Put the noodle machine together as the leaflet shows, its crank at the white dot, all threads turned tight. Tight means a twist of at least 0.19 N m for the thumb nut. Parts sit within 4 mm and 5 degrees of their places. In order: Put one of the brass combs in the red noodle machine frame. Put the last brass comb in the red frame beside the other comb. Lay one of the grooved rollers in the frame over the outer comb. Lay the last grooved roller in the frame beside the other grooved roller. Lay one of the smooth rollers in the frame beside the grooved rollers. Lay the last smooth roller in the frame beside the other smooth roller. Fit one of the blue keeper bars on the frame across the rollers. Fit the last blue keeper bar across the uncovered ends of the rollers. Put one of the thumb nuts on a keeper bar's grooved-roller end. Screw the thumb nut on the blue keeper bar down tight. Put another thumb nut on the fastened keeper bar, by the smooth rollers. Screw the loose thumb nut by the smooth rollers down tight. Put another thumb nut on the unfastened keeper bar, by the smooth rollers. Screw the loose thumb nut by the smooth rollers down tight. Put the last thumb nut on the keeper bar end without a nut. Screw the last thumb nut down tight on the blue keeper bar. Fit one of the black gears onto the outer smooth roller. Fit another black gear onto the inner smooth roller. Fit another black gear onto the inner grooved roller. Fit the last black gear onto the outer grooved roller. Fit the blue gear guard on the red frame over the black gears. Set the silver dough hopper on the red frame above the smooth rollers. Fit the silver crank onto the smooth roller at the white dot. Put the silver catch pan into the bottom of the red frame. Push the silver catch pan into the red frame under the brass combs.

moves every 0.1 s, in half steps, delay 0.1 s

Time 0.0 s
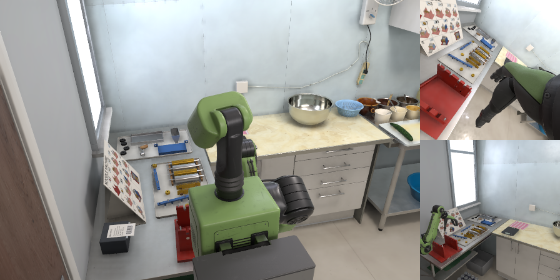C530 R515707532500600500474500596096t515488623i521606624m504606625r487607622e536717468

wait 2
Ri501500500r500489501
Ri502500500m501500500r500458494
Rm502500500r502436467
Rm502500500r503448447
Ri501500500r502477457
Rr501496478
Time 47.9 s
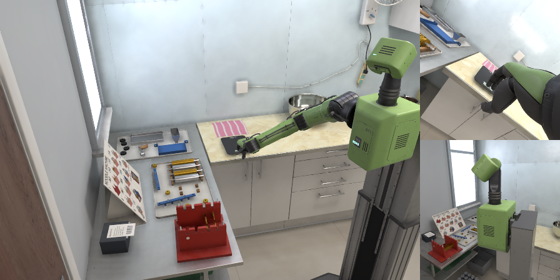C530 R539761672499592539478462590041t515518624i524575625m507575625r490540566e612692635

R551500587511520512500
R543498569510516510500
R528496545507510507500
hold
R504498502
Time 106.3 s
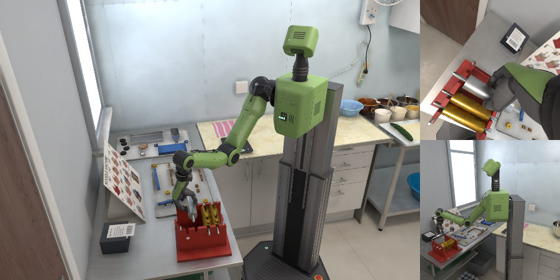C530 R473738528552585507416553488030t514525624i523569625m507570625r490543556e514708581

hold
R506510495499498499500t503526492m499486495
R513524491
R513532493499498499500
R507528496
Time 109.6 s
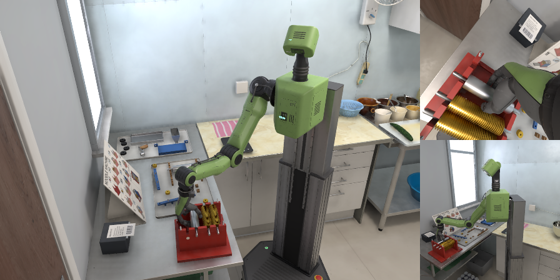C530 R475755527555583508418555488043t515518624i523576626m506576626r490540565e517710582

R489454500
R476448506501506504500
R456438517500514508500m500499500
R438438533501524513500
R426450555501534516500
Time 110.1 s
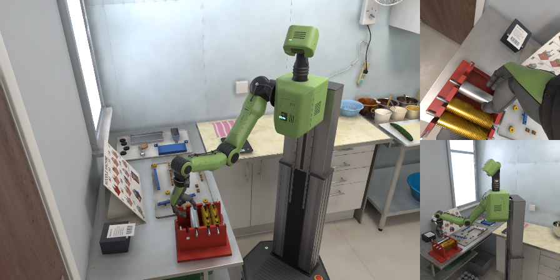C530 R467741529551586504414551494042t515519624i523575626m506575625r490540566e510706582

R427472577502542517500
R439500593507546516500
R451520603511546512500
R461530605512544510500
R467536608512542510500
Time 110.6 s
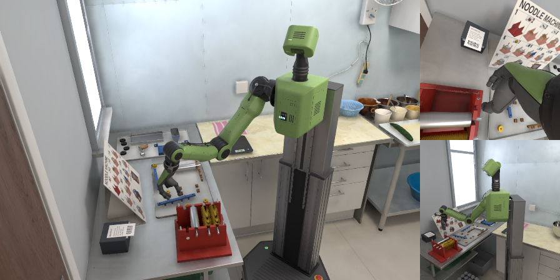C530 R450739551538592491413539532041t515519624i523575626m506575625r490540566e503709599

R471538609514540512500
R475538611514540512500
R479536610514538515500
R483536611515536516500
R486534611515534516500
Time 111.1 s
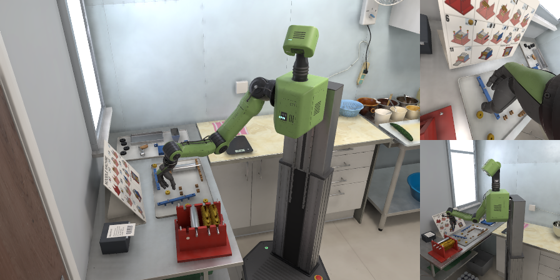C530 R443749580523597491428523566041t515519624i523575626m506575625r490540566e503713620

R488532610515532516500
R489530611515532519500
R492528612515530519500
R495524606514526517500
R497518590512522516500
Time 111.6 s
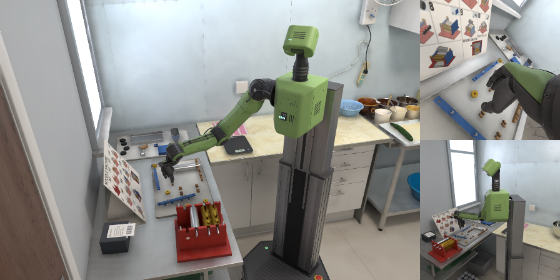C530 R439758610505600500449502586041t515519624i523575626m506575625r490540566e505712639

R498512568509516513500
R499506542507508507500
R499502520503504503500
hold
hold
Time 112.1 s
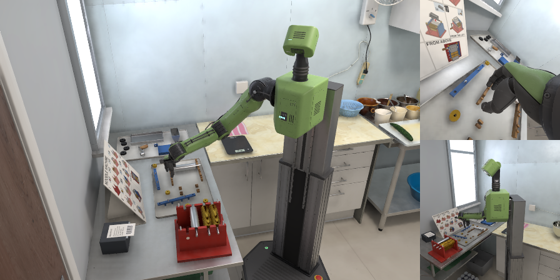C530 R438760623497600506459493591041t515519624i523575626m506575625r490540566e506710646

hold
B499500495
B496500481
R501500501500500500500 B491500462
R504500504 B488501448
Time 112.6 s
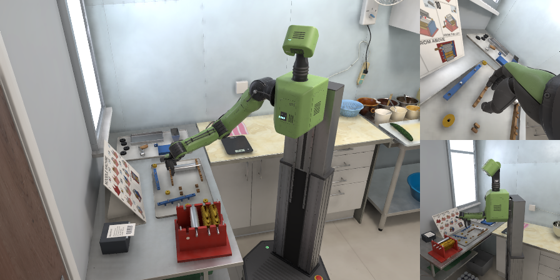C530 R440760632498600507463493593041t515519624i523575626m506575625r490540566e510710652

B487501442
R503498503 B488501447
B491500460
B495500480
R497500494
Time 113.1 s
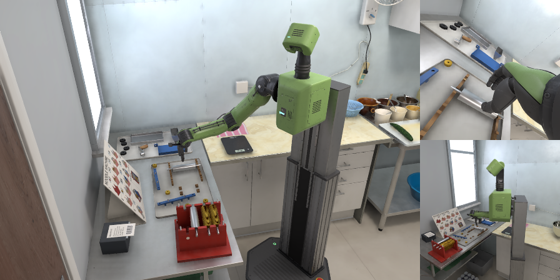C530 R451760663498600507479493598041t515519624i523575626m506575625r490540566e523710670

hold
hold
hold
hold
hold
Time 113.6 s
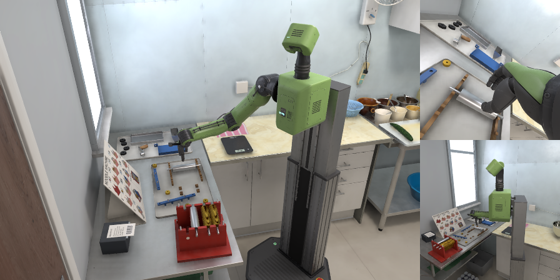C530 R451760662499600507479493597041t515519624i523575626m506575625r490540566e522710670

hold
R501514501
R506526503497500500500
R506530503
R503524503497500500500
